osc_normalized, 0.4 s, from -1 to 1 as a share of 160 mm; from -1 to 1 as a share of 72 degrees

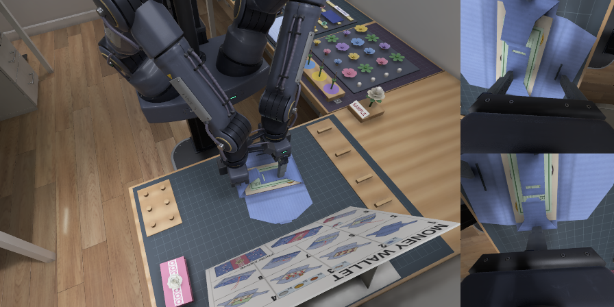R 456 -39 26, 0 0 -100, 99 -16 0, 0. L 430 88 20, 5 -1 -100, -100 0 -5, 100. Base. Camera 799 -152 694, -54 16 -82, 38 92 -7

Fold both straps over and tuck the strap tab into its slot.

[0.002, 0.006, -0.001, 0.000, 0.000, 0.000, 1.00, 0.000, 0.000, 0.000, 0.000, 0.000, 0.000, -0.82, 0.000, 0.000, 0.000]
